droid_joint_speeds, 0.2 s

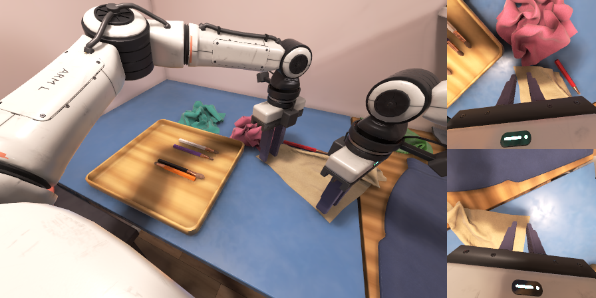R joints 111 14 -111 89 111 -76 3, 462 -36 26, 0 0 -100, -91 42 0, 27. L joints 107 23 -111 76 109 -81 -67, 542 139 27, 0 0 -100, 90 -43 0, 30. Torso joints 202. Base. Head 32 42. Camera 141 44 398, 63 39 -67, 53 -85 0

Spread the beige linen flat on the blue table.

[-0.08, -0.01, -0.04, 0.02, -0.08, 0.07, 0.03, 0.79, -0.09, -0.01, -0.01, 0.00, -0.06, 0.07, 0.01, 0.77, 0.000, 0.000, 0.000, 0.00, 0.00, 0.00]
